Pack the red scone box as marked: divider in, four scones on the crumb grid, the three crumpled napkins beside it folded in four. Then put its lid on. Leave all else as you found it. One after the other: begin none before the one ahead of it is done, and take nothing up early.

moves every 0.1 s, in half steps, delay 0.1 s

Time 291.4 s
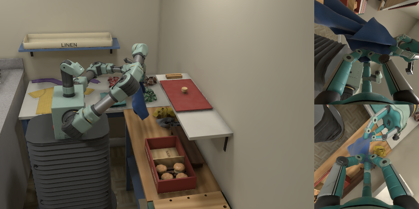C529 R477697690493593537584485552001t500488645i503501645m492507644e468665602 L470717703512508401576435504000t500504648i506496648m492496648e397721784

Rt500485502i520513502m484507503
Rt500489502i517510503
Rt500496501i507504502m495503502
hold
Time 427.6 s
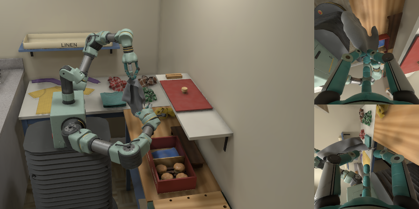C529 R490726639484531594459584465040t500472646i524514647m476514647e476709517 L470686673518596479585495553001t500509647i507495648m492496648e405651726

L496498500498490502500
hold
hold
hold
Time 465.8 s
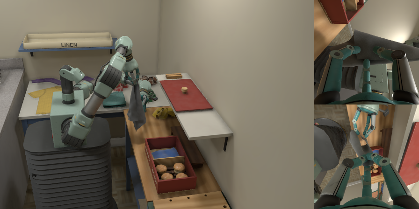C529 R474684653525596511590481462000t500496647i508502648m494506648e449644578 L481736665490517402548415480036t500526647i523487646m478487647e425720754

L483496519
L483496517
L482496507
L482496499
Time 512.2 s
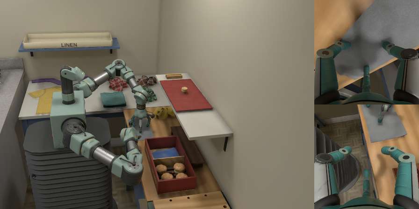C529 R470773631500570572587536465079t500452646i541524646m459524647e478735519 L483782685500600500504500400085t500550647i544475646m456474646e443697735

L503500488500478500500t500501500
L501500488500478500500m500501501
L500500490500482500500
L500500492498486500500
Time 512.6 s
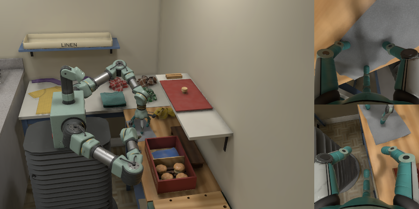C529 R470773631500569572587536465079t500452646i541524646m459524647e478735519 L484782683500600501515501401086t500550647i544474647m456474646e444697734

L499500494498490500500i499501500
hold
L498502498500496500500
Li499501500
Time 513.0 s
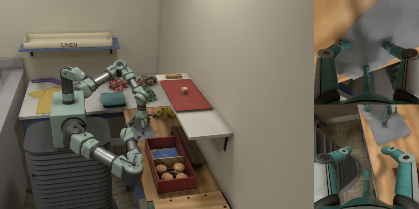C529 R470773631500569572587536465079t500452646i541524646m459524647e478735519 L484782682500600500522500402086t500551647i544474647m456474647e445698734

hold
Lm499502500
hold
L498500498498496500500
L499500496498490500500
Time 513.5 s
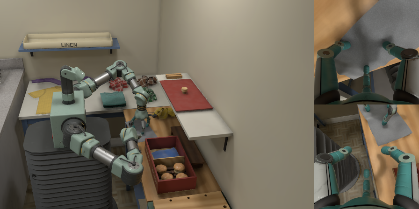C529 R470773631500569572587536465079t500452646i541524646m459524647e478735519 L484782681500600501523501403085t500551647i544474647m456474647e445698734

L500500492498484500500m500502500
L502502490500478500500i499501500
L503502486500474500500
L504500484500470500500i498501499
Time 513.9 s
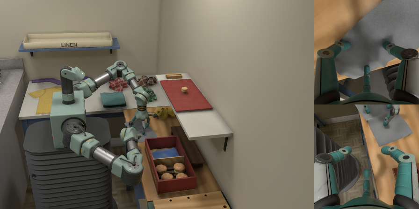C529 R470773631500569572587536465079t500452646i541524646m459524647e478735519 L485782680500600501533501406085t500551647i544475647m456475647e446698733

L504500484498470500500
L504500484498468500500
L504500484500468500500i501500500m500501500
L504500482500468500500e514502485
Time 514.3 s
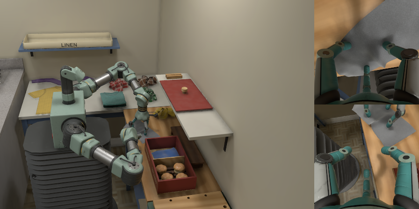C529 R470773631500569572587536465079t500452646i541524646m459524647e478735519 L486782678499600500548500412084t500551647i542476646m456475647e447699732

L504500482500468498500i501499501
L504500484500468498500i501499501
L504500484500468498500
L504500484500468500500
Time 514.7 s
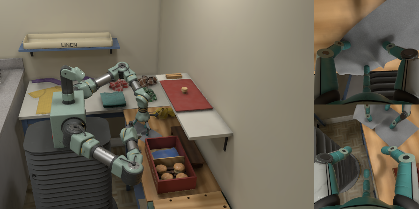C529 R470773631500569572587536465079t500452646i541524646m459524647e478735519 L487782674500600501565501424085t500551647i545475647m456475647e449699729

L504500484498468500500i499500500
L504500484498468500500
L504500484498468500500
L504500482500468500500i498500500m499500500
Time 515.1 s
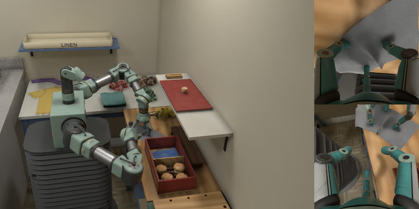C529 R470773631500569572587536465079t500452646i541524646m459524647e478735519 L488782672500600500578500437085t500551647i545474647m456475647e451700727

L504500482500468500500
L502500482500468500500
L502500484498468500500i498501500
L502500484498468500500
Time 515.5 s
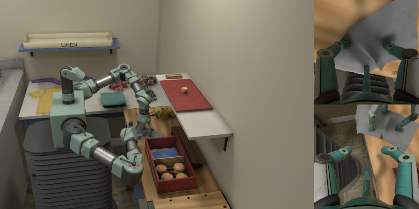C529 R470773631500569572587536465079t500452646i541524646m459524647e478735519 L488782669499600500587501451085t500551647i544474647m456475646e452701725

L502500484500468500500
L502500484500468500500m500499500
L502500484500468500500
L502500484498468498500
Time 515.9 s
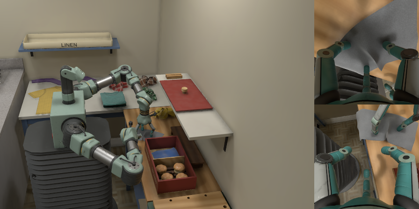C529 R470773631500569572587536465079t500452646i541524646m459524647e478735519 L489782666499600500595501468085t500551647i543475646m456475646e454701724

L502500484500468498500
L502500484500470500500m499501500
L502500484500472500500
L501500486498474500500
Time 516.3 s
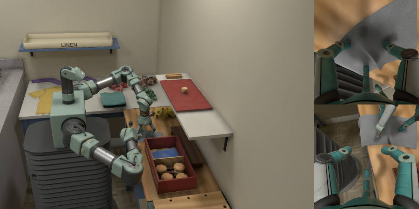C529 R470773631500569572587536465079t500452646i541524646m459524647e478735519 L490782663499600500599501487085t500551647i543475647m457474646e455703721

L500500490500478500500
L499500494500484500500
L499500496
hold
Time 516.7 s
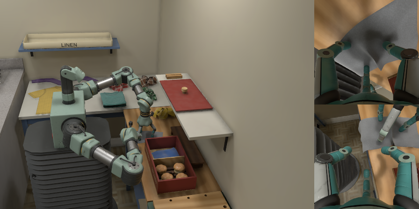C529 R470773631500569572587536465079t500452646i541524646m459524647e478735519 L490782662499600500600501497084t500551647i543475647m456475646e456703720

hold
Li500499501
hold
Lm499500501
L498494502i500499500
R498500502 L498484502
R496502501 L498468502
